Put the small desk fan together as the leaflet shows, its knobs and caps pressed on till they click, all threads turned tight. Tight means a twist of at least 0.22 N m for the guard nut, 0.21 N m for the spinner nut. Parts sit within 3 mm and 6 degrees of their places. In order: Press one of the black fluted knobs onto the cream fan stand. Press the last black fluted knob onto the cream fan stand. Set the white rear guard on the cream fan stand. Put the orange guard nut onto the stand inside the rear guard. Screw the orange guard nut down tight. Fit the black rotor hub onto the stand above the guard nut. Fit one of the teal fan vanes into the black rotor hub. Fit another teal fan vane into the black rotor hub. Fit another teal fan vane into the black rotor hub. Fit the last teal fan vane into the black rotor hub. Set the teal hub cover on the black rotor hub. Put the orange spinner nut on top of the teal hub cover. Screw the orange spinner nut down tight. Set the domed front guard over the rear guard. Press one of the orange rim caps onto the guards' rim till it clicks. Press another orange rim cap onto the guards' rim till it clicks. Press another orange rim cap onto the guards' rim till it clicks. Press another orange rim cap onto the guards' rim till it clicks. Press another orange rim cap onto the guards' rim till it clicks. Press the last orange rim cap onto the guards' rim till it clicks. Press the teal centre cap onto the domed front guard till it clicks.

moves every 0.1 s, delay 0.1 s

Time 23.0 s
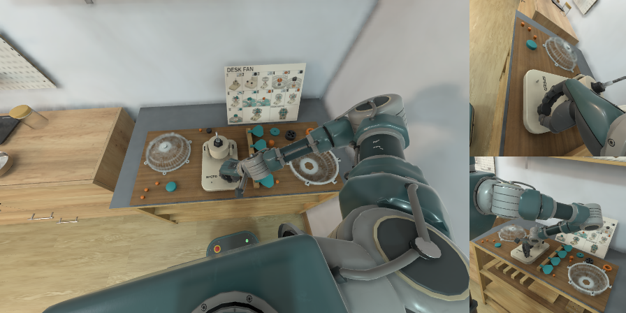C561 R493667312500600500410500544023t515527624i523565625m507565625r489543556l478542551e584574312 E486560

hold
hold
R499505498
R499509499
R499506499
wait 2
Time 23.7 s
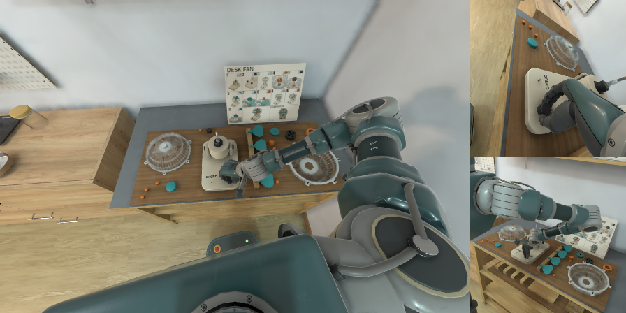C561 R493670312500600500410500544023t516527624i523565625m507564625r489543556l478542551e583576312 E486560

hold
hold
R500503500t503529489i498485495m499486493r500500501
R500505500t504540481i497480492m499480490
R499506499t504541481i497479492
R499506499t504541480i497478491m498479490
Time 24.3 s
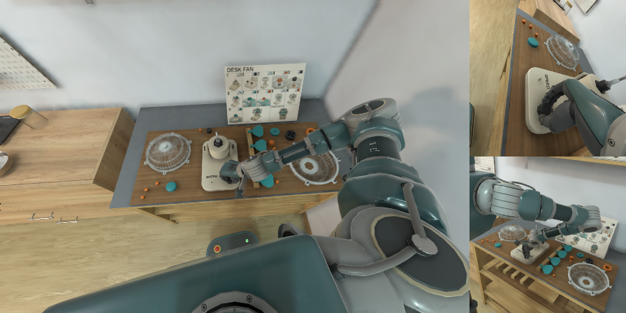C561 R493671312500600500410500544021t516527624i523564625m507564625r490543556l478542551e583577312 E486560

R499508499r500500499
R500510499i497479492
R500509500500500499500m503483492
hold
hold
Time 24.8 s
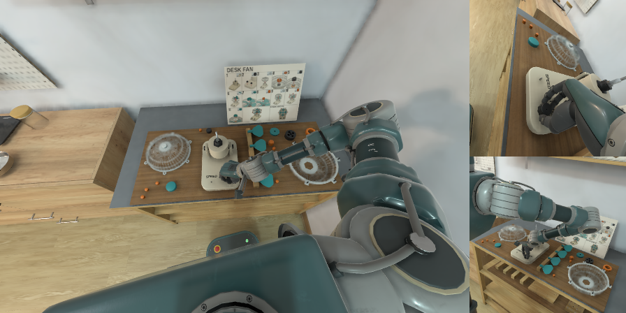C561 R492672313500600500410500544020t515527624i525563625m504561624r490543556l478541551e583577313 E486560

Rt505542480m500482491
hold
hold
R500505497
R500501498
R500499498
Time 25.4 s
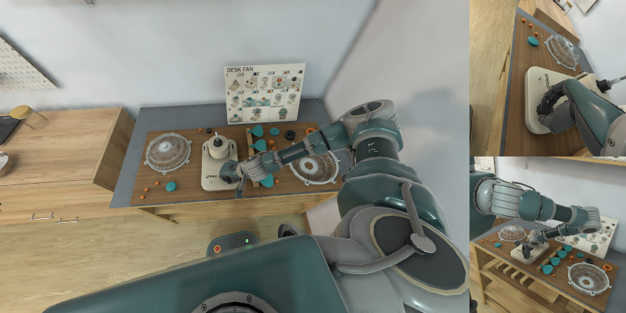C561 R492672312500600500410500544020t516527624i526563625m506561625r490543556l478541551e583577312 E486560

R499497498
R499497498
R499497498
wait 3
Rt502523493i497489497m500490496
Rt500499500i500499500m500499500
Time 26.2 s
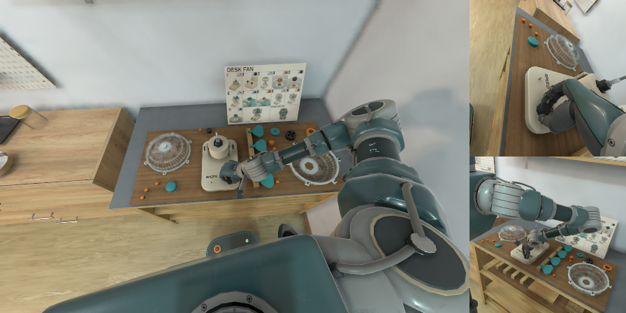C562 R493671312500600500410500544020t516527624i526564625m506562625r490543556l478541551e584577311 E486560

Ri500501500m500501500
Rt500499500i500501500m500502500
Rt500499499i500502499m500502499
Rt500499499i500503499m500502499
Rt500494500i499509500m500509500r500498503l500499503
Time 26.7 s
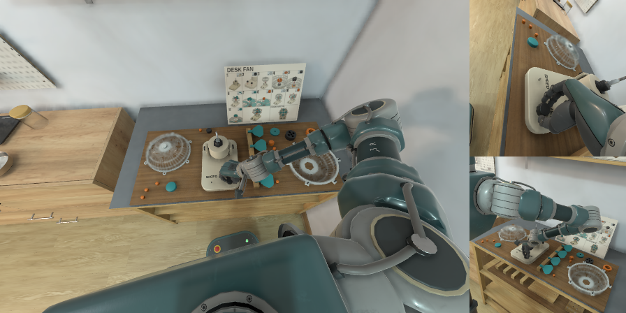C561 R493671312500600500410500544027t516524624i526567625m506565625r490543556l478541551e583577312 E486560

Rt499493501i499509501m500513500r500497504
Ri498506501m500510500r500498506l501498506
Rt499498500m500504500r500499503
Rr500500502l500500503
Rr500500502l500500502
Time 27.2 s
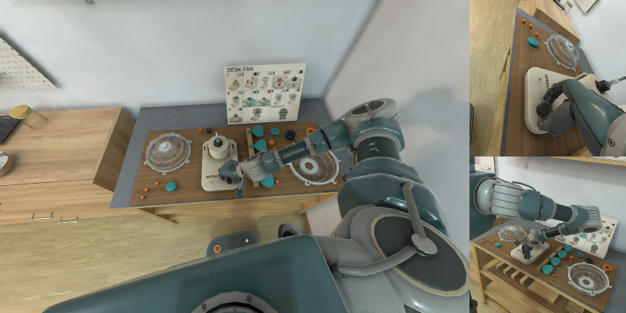C561 R493671312500600500410500544042t515518624i524575626m506576625r490540563l478540558e583576312 E486560

hold
R499499499r500500502l501500502
R499498499r500500502
R499496499r500500502l501500501e499495502
R499493499r500500502e499492503
R499490499
R499485501
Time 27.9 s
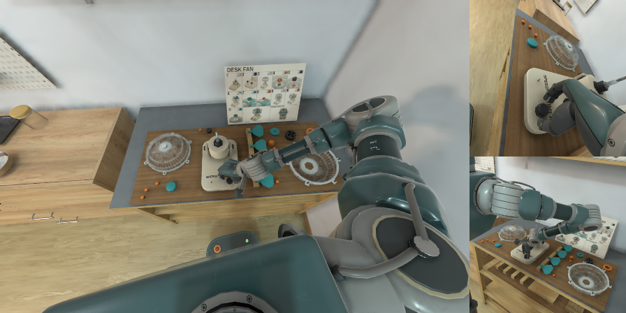C561 R492669312500600500410500544042t515518624i524575626m506576625r490540566l479539559e583574313 E486560

R497478505
R494469513500501500500
R491461521500502500500
R489456526500503500500e493459509
R488454528500503500500e494462507
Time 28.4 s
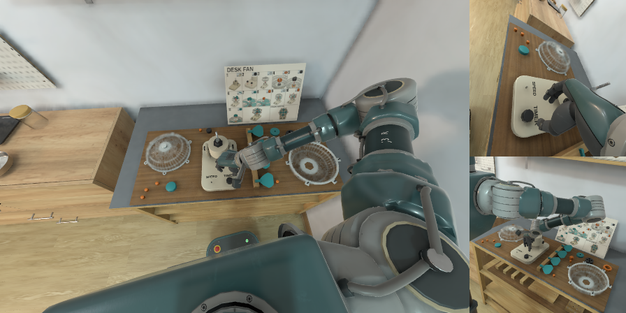C561 R490653319500600500411500546042t515518624i524575626m506576625r490540566l479539559e582559316 E486560

R487454529500503500500
R487456531500503500500
R486460535500504500500e490468503
R484464539501504500500e490481503
R483474543501504500500
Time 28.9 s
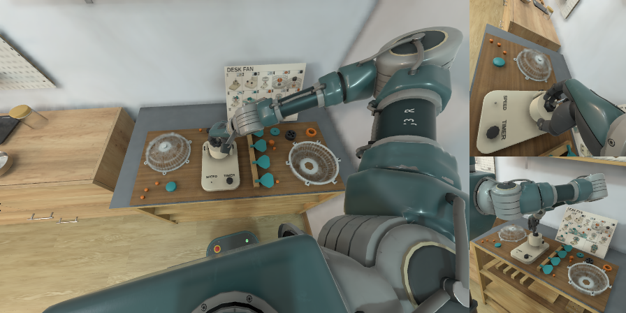C561 R483630337500600500414500551042t515518624i524575626m506576625r490540566l479539559e577542318 E486560

R482486547500505500500
R482501547500505500500
R483517544501504500500
R486530539501504500500e469520513
R488539534501504500500e470526511
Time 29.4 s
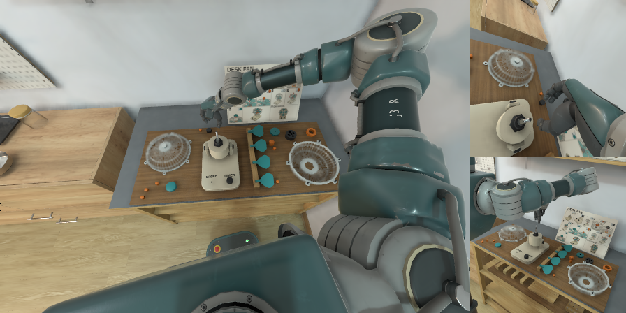C562 R474630361500600500418500558042t515518624i524575626m506576625r490540566l479539559e562544324 E486560

R489543531501503500500e470531509
R490545529501503500500
R490545529501503500500
R490545529501503500500
R491541526501503500500
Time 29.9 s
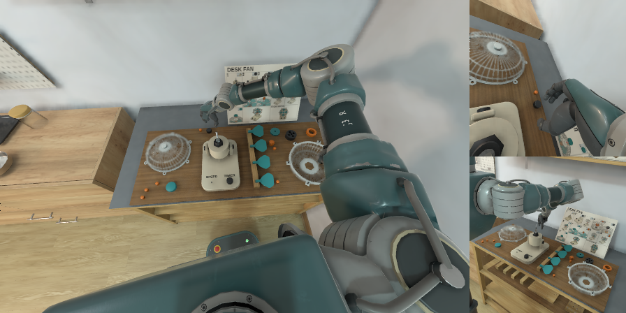C562 R467655380500600500422500563042t515518624i524575626m506576625r490540566l479539559e546563326 E486560

R492536522501503499500
R494528516
R496519509501501500500
R499512504501501500500
hold
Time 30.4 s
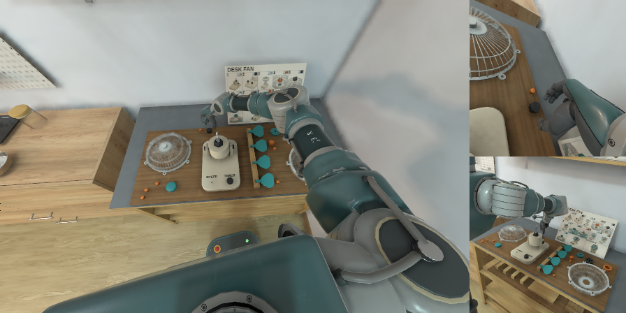C562 R464668389500600500424500565042t515518624i524575626m506576625r490540566l479539559e535579323 E486560

hold
hold
hold
R500499498
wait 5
R500499497
hold
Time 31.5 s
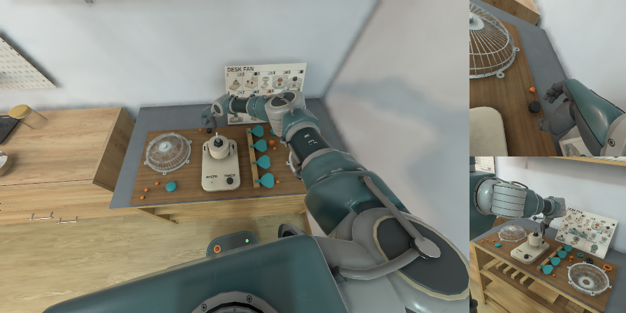C562 R464669389500600500424500565042t515518624i524575626m506576625r490540566l479539559e535580323 E486560

hold
hold
R493501496
R488505494
R489510494
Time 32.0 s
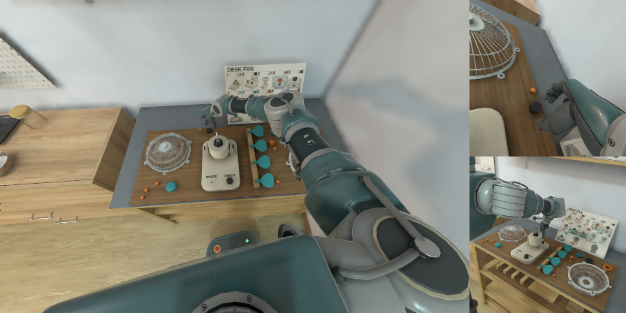C562 R462670388500600500424500565042t515518624i524575626m506576625r490540566l479539559e532581322 E486560

R495514496
R498517497
R500516498
R500513498
R500509498
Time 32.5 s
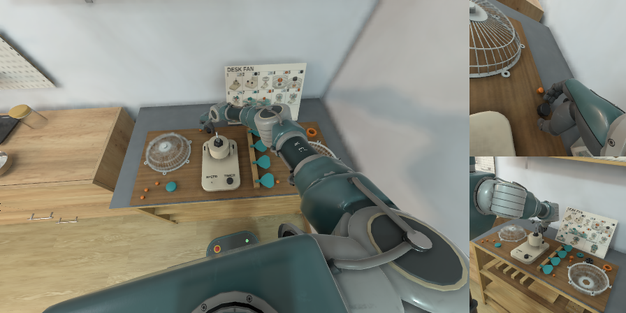C562 R461678388500600500424500565042t515518624i524575626m506576625r490540566l479539559e527589319 E486560

R499504497
Ri500501500
hold
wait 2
R500499497t500505500i500495500m500495500
R501497498
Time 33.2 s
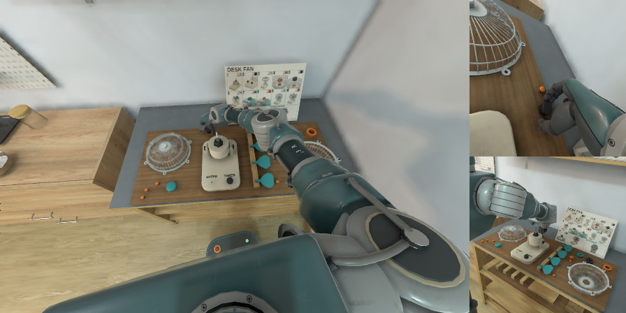C561 R461679388500600500425500566041t515519624i523575625m506575625r490540566l479539559e526590318 E486560

R500496498m500495500
Rt500504500i500495500m500495500
Rt500504500i500495500m501495500
Ri500495500m501495500
Rt500504500i500495500m500495500
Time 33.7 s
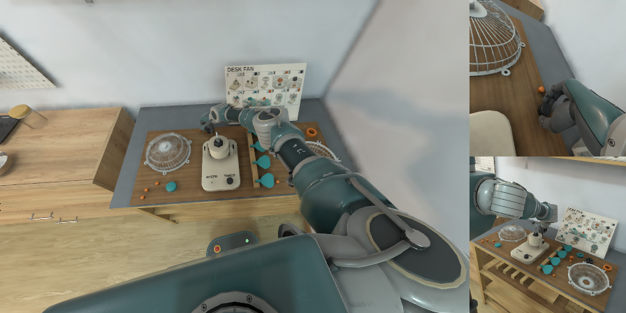C562 R461678388500600500424500565027t515525624i524566625m507567626r490540566l479539559e527589318 E486560

Rt500501500i500499500m500499500
Rt501509498i500497499m499497498r500500499l500500499
Rt502517496i499494498m500494497r500500497l500500497
Rt502521494i499491497m500491496
Rt501519494r500500497
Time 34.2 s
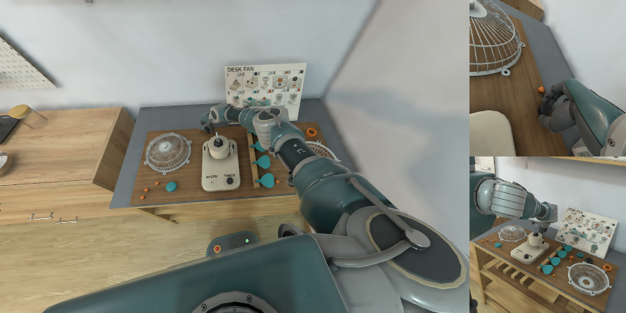C562 R461678388500600500424500565023t515527624i524565625m506566625r490540564l479539557e527589318 E486560

Rt501519494i498489497m499489496r500500497l501501498
Rl501501498
R500496497r500500497l501501498
R500492497r500501497l500500498e502493503
R500484495500499500500e509483508
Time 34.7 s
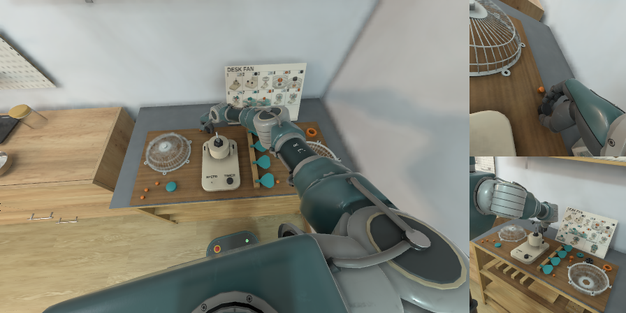C562 R461677388500600500424500565022t515528624i524565625m505566625r490540560l479540554e528588319 E486560

R500476490500498500500r500501497l500500498
R502468480500497500500
R503462470500495500500
R504461463499494500500r500501499l500501499
R503462461499493500500e532468504
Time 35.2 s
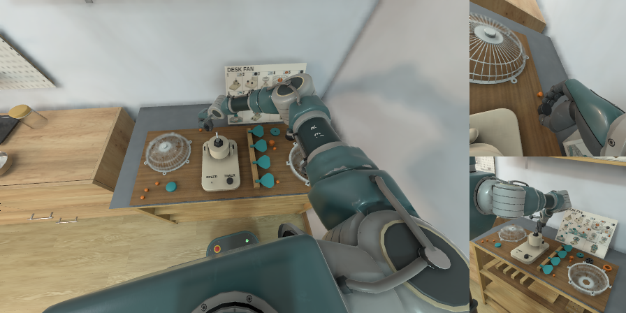C562 R463658375500600500419500559022t515528624i524565625m505566625r490542557l478541552e541566326 E486560

R502462461499493500500
R502463461499493500500m501490497r499501499l500501499
R502464460499493500500
R502468458499492500500
R503482456500492499500e519487496
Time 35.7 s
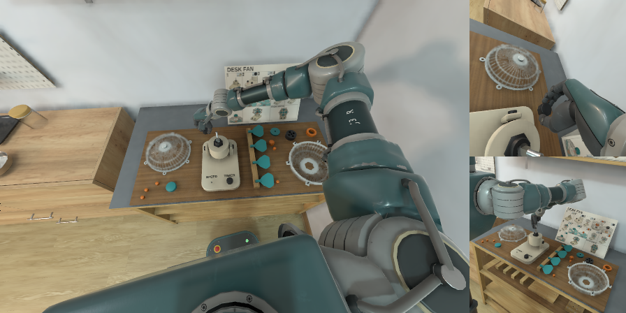C562 R465641357499600500413499549023t515528624i524565625m507566626r489543556l478542551e557553326 E486560

R504499454500491499500e513498497
R504514453499491500500e511509498
R504523453499491500500
R504526453499491499500
R504526454500491499500
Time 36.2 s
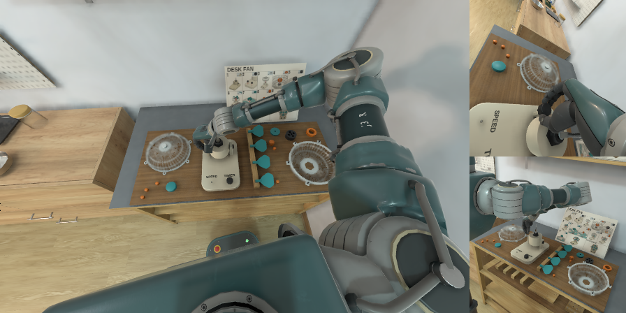C562 R468648333500600500406500534023t515528624i524565625m507566626r489543556l478542551e563559324 E486560

R503526455500491500500
R504525457499492500500
R504523463499493500500
R503519470500495500500
R501515480500497500500e500513497
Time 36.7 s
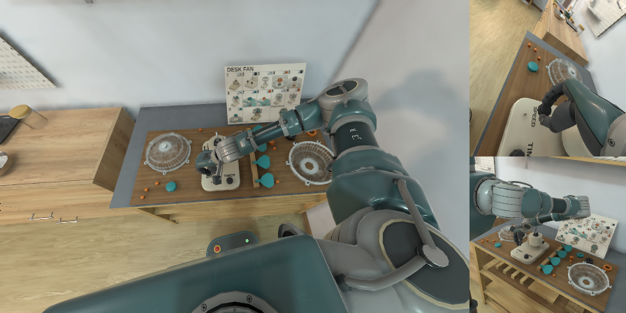C561 R470660313500600500402500521023t515528624i524565625m507566626r489543556l478542551e566573321 E486560

R500511490500498500500
R499508496
R500506498
R500504499
R499503499t500519495
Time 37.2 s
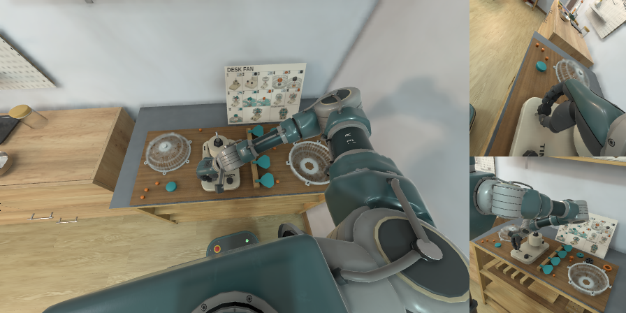C561 R470665310500600500402500519023t515528624i524565625m507566626r489543556l478542551e566576320 E486560

R499502498
R499501498
hold
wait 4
R499500500
hold
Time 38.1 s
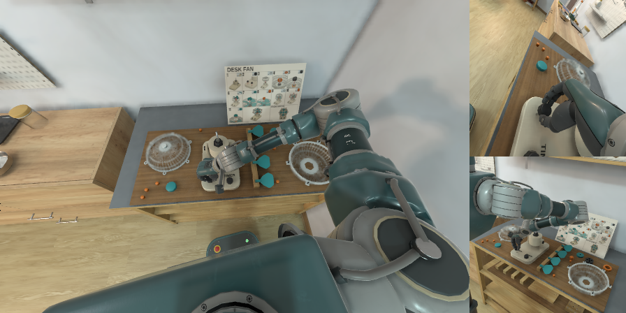C561 R470665310500600499402500519023t514527624i524564625m507566626r489543556l478542551e565577320 E486560

hold
hold
R502502497
R503504496t502519494
R503505496
R501504498
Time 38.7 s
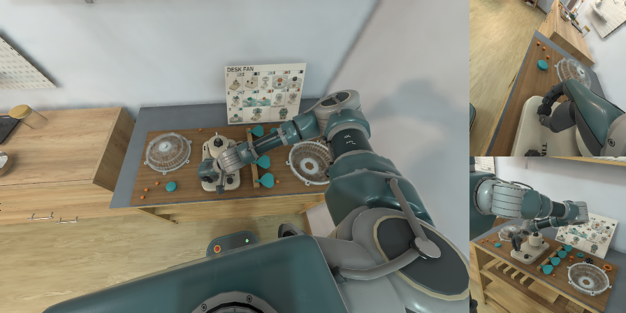C561 R471667310500600500402500519023t514527624i524564625m507566626r489543556l478542551e566578320 E486560

hold
R499501499
hold
hold
hold
R500504498
